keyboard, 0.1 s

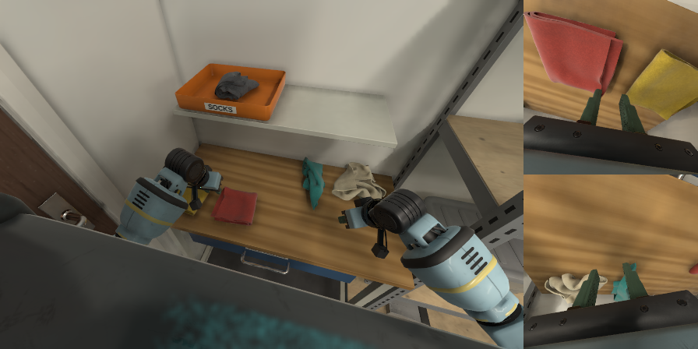R 263 549 332, -8 89 45, -98 2 -20, 40. L -167 561 450, 12 92 36, -98 6 19, 30. Base. Head 15 47. Camera 1443, 0 73 68, 100 0 0

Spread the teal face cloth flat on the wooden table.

R> a9 f4 w7 i1 e3
